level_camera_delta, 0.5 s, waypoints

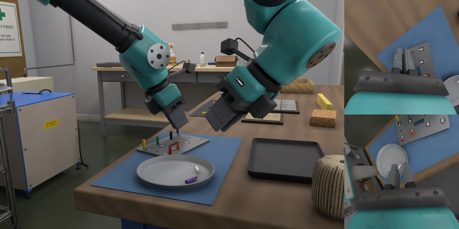R 81 128 521, -61 73 31, 65 23 73, 14. L 14 182 729, 46 87 19, 40 -1 -92, 4. Camera 224, 0 22 98, 100 2 0

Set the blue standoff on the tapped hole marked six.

R499500500501499500499 L502502498498540508496
